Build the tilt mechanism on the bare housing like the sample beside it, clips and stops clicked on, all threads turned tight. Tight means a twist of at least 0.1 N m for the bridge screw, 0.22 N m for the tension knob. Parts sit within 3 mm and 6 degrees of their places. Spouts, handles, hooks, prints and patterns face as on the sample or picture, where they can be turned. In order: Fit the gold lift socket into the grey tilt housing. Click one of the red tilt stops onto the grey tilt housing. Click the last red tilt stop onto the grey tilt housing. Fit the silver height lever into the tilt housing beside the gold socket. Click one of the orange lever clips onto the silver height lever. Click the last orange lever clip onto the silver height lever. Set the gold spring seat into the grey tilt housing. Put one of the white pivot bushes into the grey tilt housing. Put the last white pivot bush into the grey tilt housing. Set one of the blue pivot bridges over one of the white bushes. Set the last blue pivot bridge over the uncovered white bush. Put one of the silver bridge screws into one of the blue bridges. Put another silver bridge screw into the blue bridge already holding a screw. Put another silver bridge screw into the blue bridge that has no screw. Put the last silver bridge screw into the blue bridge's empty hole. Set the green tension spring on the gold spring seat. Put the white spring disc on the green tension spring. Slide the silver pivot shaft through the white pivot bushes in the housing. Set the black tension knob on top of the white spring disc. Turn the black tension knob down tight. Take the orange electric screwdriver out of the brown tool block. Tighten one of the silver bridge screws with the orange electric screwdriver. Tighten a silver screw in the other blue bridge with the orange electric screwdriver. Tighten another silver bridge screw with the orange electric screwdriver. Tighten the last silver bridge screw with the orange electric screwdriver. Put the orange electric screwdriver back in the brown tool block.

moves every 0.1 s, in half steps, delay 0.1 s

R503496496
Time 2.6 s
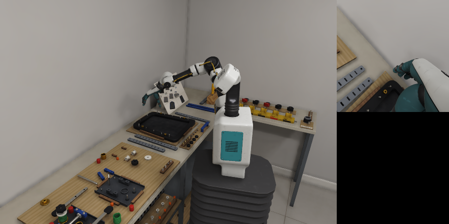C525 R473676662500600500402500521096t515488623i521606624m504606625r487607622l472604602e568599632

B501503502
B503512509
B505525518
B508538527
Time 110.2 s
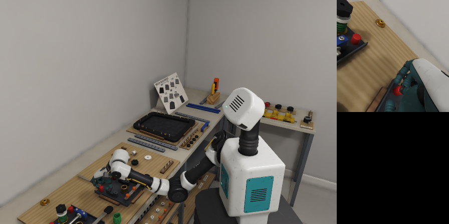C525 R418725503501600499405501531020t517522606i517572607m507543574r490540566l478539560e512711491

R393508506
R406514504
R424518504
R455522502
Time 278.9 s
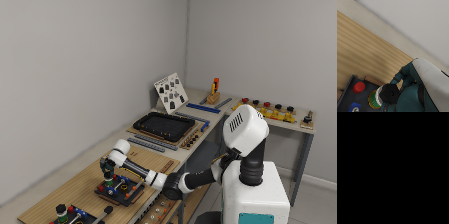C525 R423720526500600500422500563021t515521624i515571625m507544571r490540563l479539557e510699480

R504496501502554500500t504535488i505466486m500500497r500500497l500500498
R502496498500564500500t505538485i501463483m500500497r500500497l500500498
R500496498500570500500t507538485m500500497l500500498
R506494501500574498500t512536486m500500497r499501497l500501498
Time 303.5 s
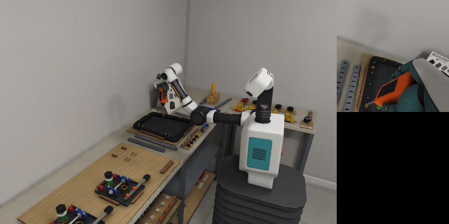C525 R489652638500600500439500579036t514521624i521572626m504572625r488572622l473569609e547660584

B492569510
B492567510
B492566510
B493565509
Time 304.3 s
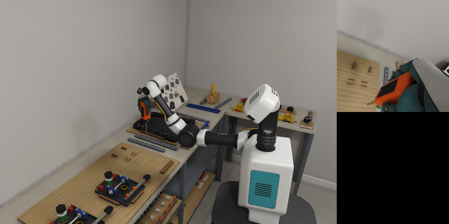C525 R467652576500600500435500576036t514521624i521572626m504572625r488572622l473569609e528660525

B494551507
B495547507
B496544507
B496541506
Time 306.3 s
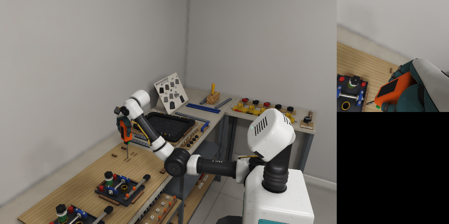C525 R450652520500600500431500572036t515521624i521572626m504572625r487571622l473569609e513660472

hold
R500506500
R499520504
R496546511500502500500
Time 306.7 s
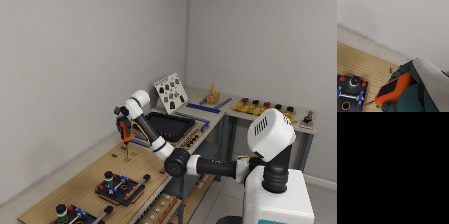C525 R449653520500600500431500572036t515521624i521572626m504572625r487571622l473569609e513660472

R492566519500504500500
R489588524500506500500
R489598524
R493598517
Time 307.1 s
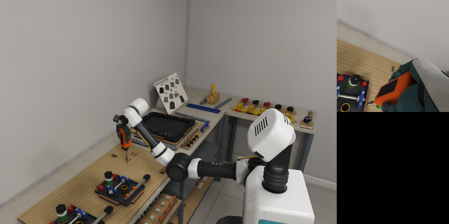C525 R447665524500600500432500574036t515521624i521572626m504572625r487571622l473569609e515668473

R496588509
R500564502
R500538498
R503514496
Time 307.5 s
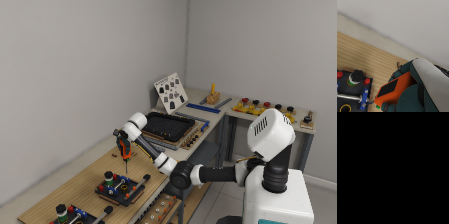C525 R446682527500600500433500574036t515521624i521572626m504572625r487571622l473569609e519678473

hold
hold
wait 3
R500492498
hold
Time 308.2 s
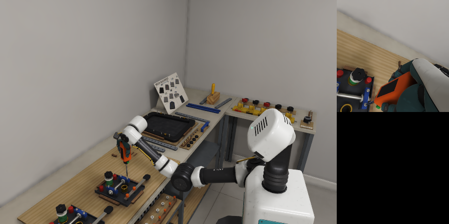C525 R446686527500600500433500574036t515521624i521572626m504572625r487571622l473569609e520680473

hold
Rt501536487i500479494m500488496r501494498
hold
hold
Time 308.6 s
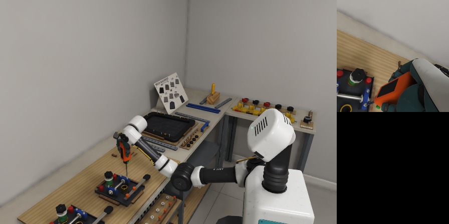C525 R446686527500600500433500574036t515521624i521572626m504572625r487571622l473569609e520680473

R503500494
R503506494
R503508494
R503504496
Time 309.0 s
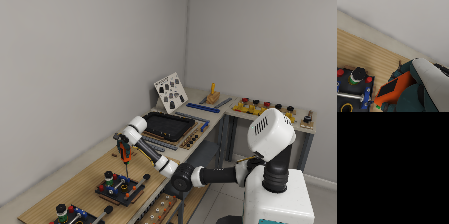C525 R446687527500600500433500574036t515521624i521572626m503572625r487571622l473569609e520680473

hold
hold
R503496496500502500500
hold
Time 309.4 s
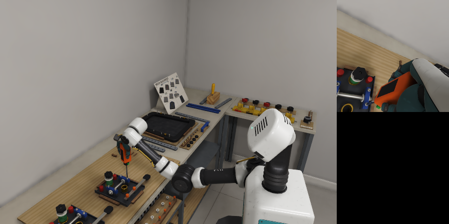C525 R446688527500600500433500574036t515521624i521572626m503572625r487571622l473569609e521681473

hold
hold
R498496498
R496498497
R497498495
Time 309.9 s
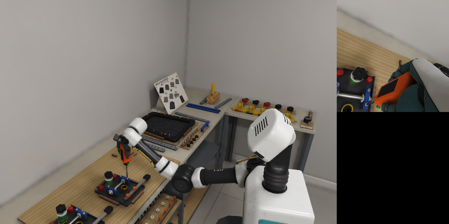C525 R446688527500600500434500575036t515521624i521572626m503572625r487571622l473569609e521681473

R500498492
R504498491
R507498493
R511496498
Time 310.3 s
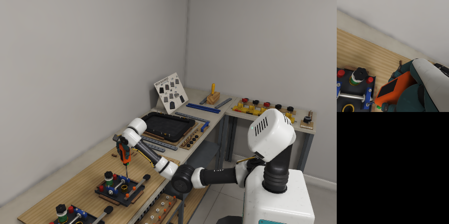C525 R446688526500600500434500575036t515521624i521572626m503572625r487571621l473569609e520681472

R510496502m501489496r501495499
R506498503
R501498504
R498498502
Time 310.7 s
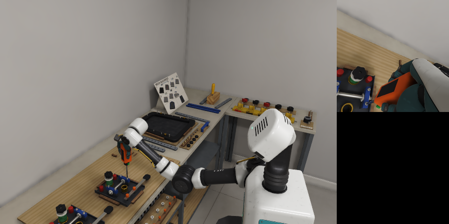C525 R447688527500600500434500575036t515521624i521572625m504572625r488571621l473569609e521682473

R496498501
R494496497
R495496495
R501496494
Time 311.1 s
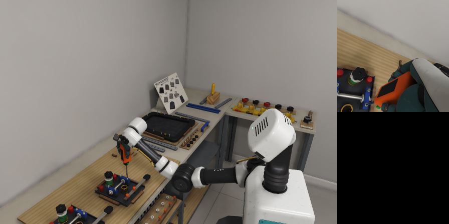C525 R446688527500600500434500575036t515521624i521572625m504572625r488571622l473569609e520681473

R505496495
hold
hold
R503498496
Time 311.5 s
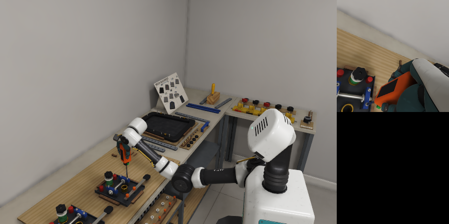C525 R446688527500600500434500575036t515521624i521572625m504572625r488571622l473569609e520681473

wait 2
R498496498
R494494497
R495494493
R500494490
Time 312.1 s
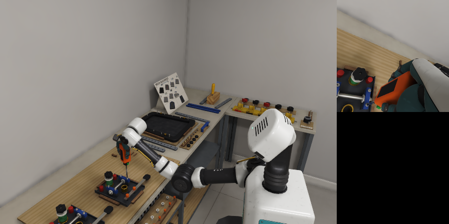C525 R445688526500600500434500575036t515521624i521572625m504572625r488571622l473569609e520681473

R506494489
R512494492
R513494498
R512494502
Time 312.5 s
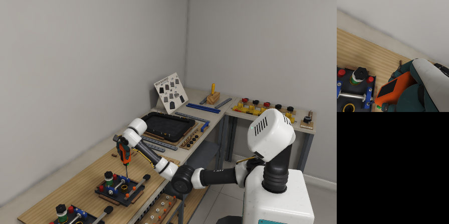C525 R446688525500600500434500575036t515521624i521572625m504572625r488571621l473569609e520682472

R507494505
R503496507
R497496506
R493494503
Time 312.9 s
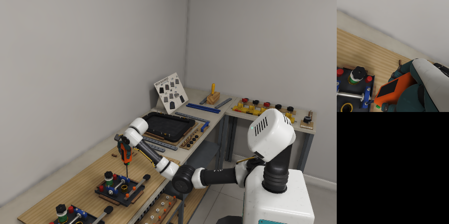C525 R447688527500600500434500575036t515521624i521572625m504572625r488571622l473569609e521682473

R491494496
R493494493
R500494492
R507494493
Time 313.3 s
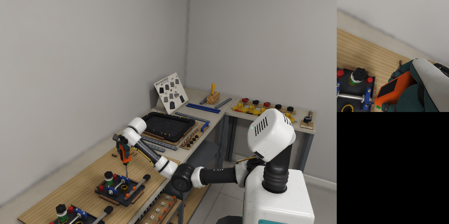C525 R445688527500600500434501575036t515521624i521572625m504572625r488571622l473569609e520680473

hold
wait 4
R503496496
hold
hold
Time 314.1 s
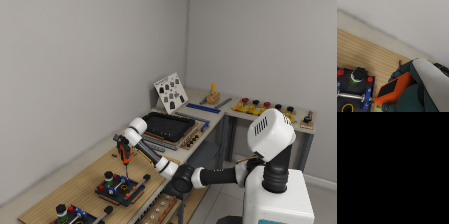C525 R446688526500600500434500575036t515521624i521572625m504572625r488571622l473569609e521681473

R503500496
R501506496t503536487
R501510496
R501512496
R502514498
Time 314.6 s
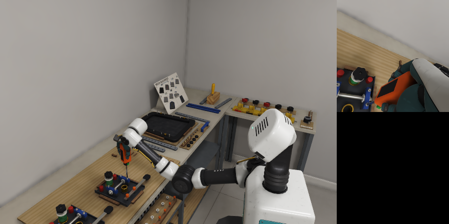C525 R446688526499600500434499575036t515521624i521572625m504572625r488571621l473569609e521682472

hold
hold
hold
hold
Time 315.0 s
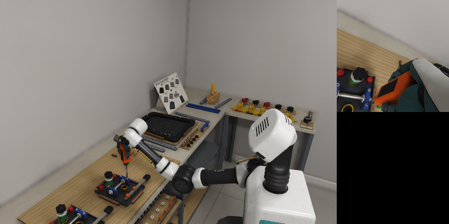C525 R446689526499600500434499575036t515521624i521572625m504572625r488571621l473569609e521682473

hold
hold
hold
R503512496
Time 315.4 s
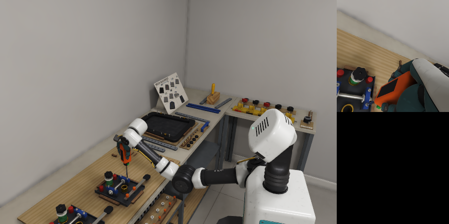C525 R446689526499600500434499575036t515521624i521572625m504572625r488571621l473569609e521682473

hold
hold
R501512496
hold
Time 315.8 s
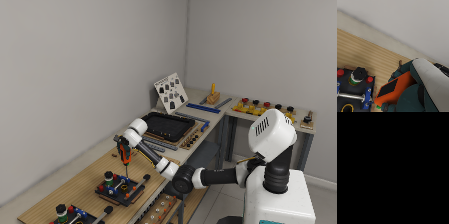C525 R446689526499600500434499575036t515521624i521572625m504572625r488571621l473569609e521682473

hold
R503512496
Ri499479493m501489497r500496499
hold
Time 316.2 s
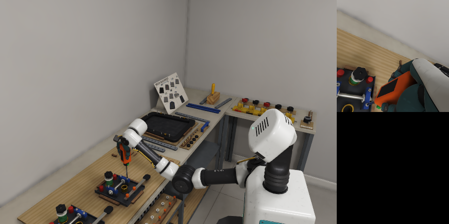C525 R446689526499600500434499575036t515521624i521572625m504572625r488571621l473569609e521682473

hold
hold
hold
hold
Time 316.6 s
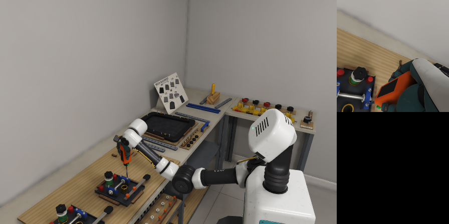C525 R446689526500600500434499575036t515521624i521572625m505572625r488571621l473569609e521682473

hold
R503512496
hold
hold
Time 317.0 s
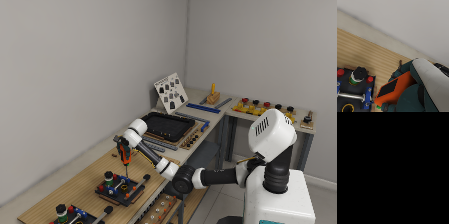C525 R446689526500600500434499575036t515521624i521572625m505572625r488571621l473569609e521682473

hold
hold
hold
hold
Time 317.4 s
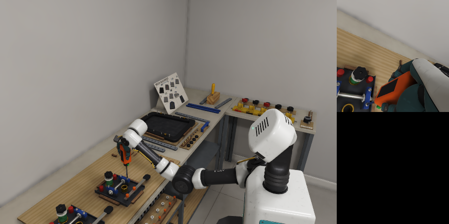C525 R446690526499600500434499575036t515521624i521572625m505572625r488571621l473569609e521682473

hold
hold
hold
R501510496
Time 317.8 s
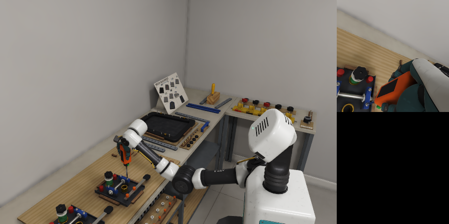C525 R446690526500600500434499575036t515521624i521572625m505572625r488571621l473569609e521682473

hold
hold
hold
Rt506537487i498479494r501495499
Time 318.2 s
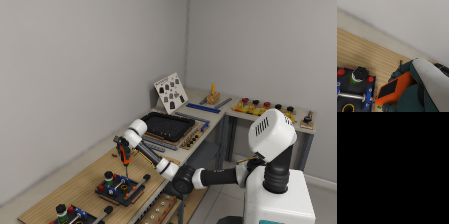C525 R446690526499600500433499575036t512521624i522571625m505573625r487573621l473569609e521682472

R504510499
Rt511536487i498481494
Rt514536487i499482495r501493499
Rt519537487
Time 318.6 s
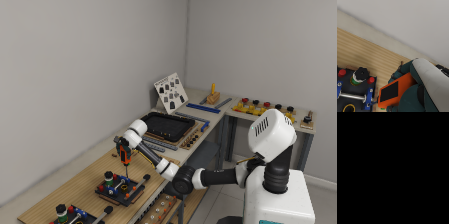C525 R446690526499600500432499574035t503521623i521569624m506574625r488577622l473569609e521683472

Rt521537487m498486496
Rt522538487
Rt523538486
R504510499
Rt524538486r499492499
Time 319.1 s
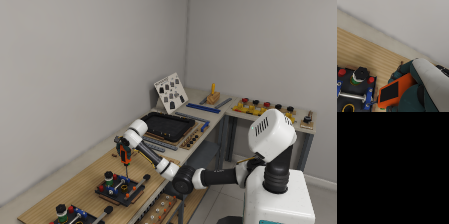C525 R446690526499600500432499573035t505521623i522569625m505574625r489576622l473569609e521683473

hold
Rt524539485
hold
R504508499
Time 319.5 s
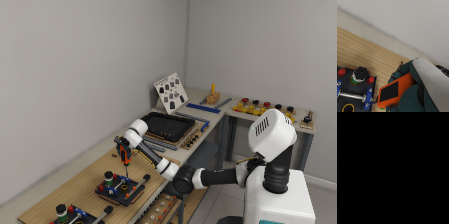C525 R446690526499600500432499573036t506521623i522569625m505574625r488576622l473569609e521683473

R504504499
R504500499
R504496499
R505492497500498500500
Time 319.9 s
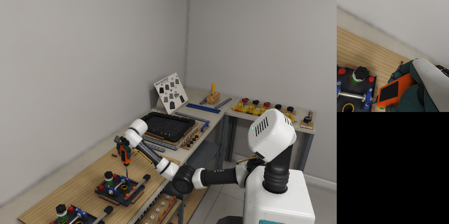C525 R446690526500600500432500573036t507521623i522569625m505574625r487576622l473569609e521683473

R505490497500484500500
R505488495500472500500
R505488495500468500500t521539485i497481494r500493498
R505488493500466500500
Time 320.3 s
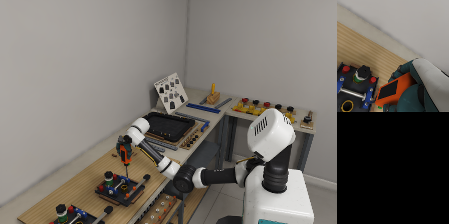C525 R447690526500600500422500562036t513521624i522571625m504573625r487573622l473569609e522683475

R503488493500464500500
R505488495500464502500
R505488495500464502500t512537485m500489496r501497500
R505488495500464500500
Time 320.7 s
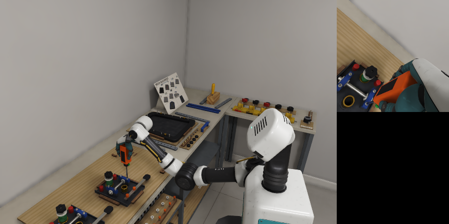C525 R447690526500600500408500540035t522522624i519573625m503571625r487569621l473569609e525683479

R505486495500464500500t505536486i501477494m500490497
R505486497500472500500t502535487m501492498r500497500
R505486497500484502500t499534487r500496499
Rt496533487
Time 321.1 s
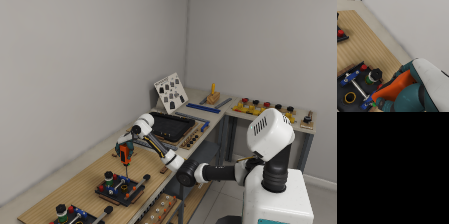C525 R447688526500600501402499519033t529524624i518574625m503569625r487566621l473569609e527682483

Rt494533487r500497500
R500498498t493534487i502476493
Rt492534487r501498500
hold
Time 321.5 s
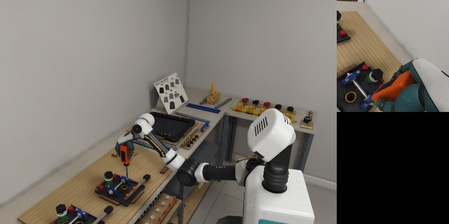C525 R448689526499600500402499518034t526523624i519574625m503570625r487565621l473569609e527682484

R503488496t492534487m501492497r501498499
R503480496r501495499
R498472489500506500500t493534487r501494498
R490474478500518498500
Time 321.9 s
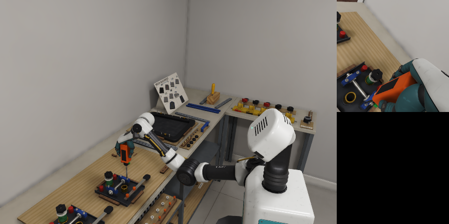C525 R448687526499600500402499518035t521522624i520573625m504571625r488568622l473569609e527681484

R482480466500528498500
R477488459500536500500t495535487i500478494
R476492457500538500500
R476494457500538500500
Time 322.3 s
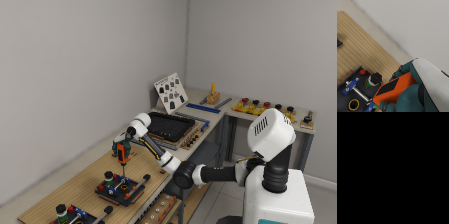C525 R444685520500600500407500537036t519522624i519573625m504571625r488569622l473569609e522680478

R474494456502538500500t495536487
R474494454502538500500
R473494452502536500500
R475496452500536500500
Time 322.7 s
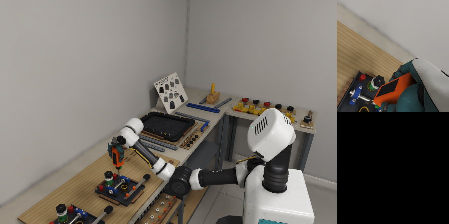C525 R439685512500600500419500559036t516521624i519572625m504571625r488570622l473569609e517680467

R479498459500532500500
R487500473500526500500
R494498487500516500500
Rt498536487i501480495
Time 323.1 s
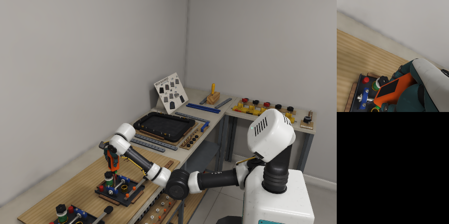C525 R435685505500600500432500574036t515521624i519572625m504571625r488570622l473569609e514677459

hold
hold
R503500496
R503504496
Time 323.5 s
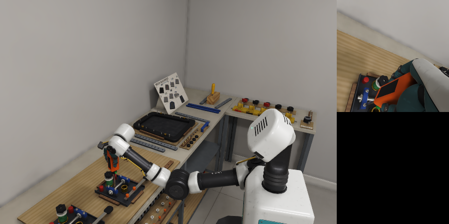C525 R435685505500600500434500575036t515521624i521571626m504571625r488570622l473569609e514677458

R502508498
R502506498
R504504499
R503502496
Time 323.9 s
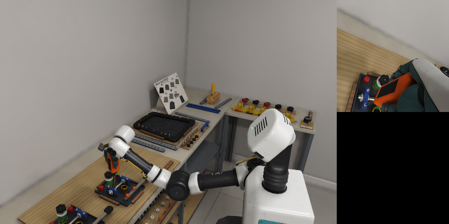C525 R435688505500600500433500575036t514520624i521571626m504572625r488571622l473569609e514678458

hold
hold
hold
R498498498
R496498497
